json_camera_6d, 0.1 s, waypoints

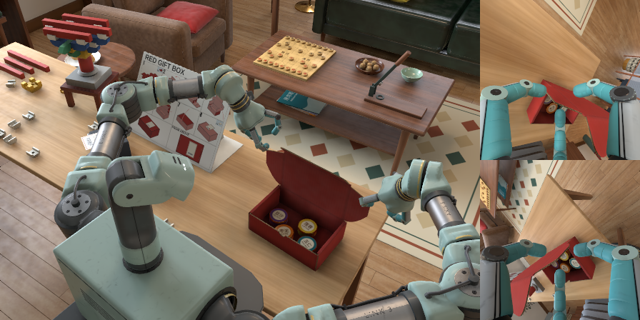R 366 111 1168, -9 30 95, -40 86 -31, 46, tips 0 -31 133, 27 15 133, -27 15 132. L 84 -58 1351, 52 64 57, 78 -63 0, 45, tips 0 30 132, 27 -16 133, -27 -15 133. Base. Camera 1806, 0 -74 -67
{"right": {"position": [0.366, 0.111, 1.168], "rotation": [0.913, 0.406, -0.036, -0.396, 0.864, -0.310], "gripper": 0.046, "thumb": [0.000, -0.031, 0.133], "index": [0.027, 0.015, 0.133], "middle": [-0.027, 0.015, 0.132]}, "left": {"position": [0.084, -0.058, 1.351], "rotation": [-0.356, -0.441, 0.824, 0.775, -0.632, -0.003], "gripper": 0.045, "thumb": [0.000, 0.030, 0.132], "index": [0.027, -0.016, 0.133], "middle": [-0.027, -0.015, 0.133]}, "base": [0.000, 0.000, 0.000]}

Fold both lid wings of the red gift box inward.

{"right": {"position": [0.367, 0.099, 1.177], "rotation": [0.959, 0.284, 0.020, -0.264, 0.912, -0.313], "gripper": 0.046, "thumb": [0.000, -0.031, 0.133], "index": [0.027, 0.016, 0.133], "middle": [-0.027, 0.016, 0.132]}, "left": {"position": [0.084, -0.058, 1.351], "rotation": [-0.358, -0.435, 0.826, 0.774, -0.633, 0.002], "gripper": 0.046, "thumb": [0.000, 0.030, 0.133], "index": [0.027, -0.015, 0.132], "middle": [-0.027, -0.015, 0.133]}, "base": [0.000, 0.000, 0.000]}
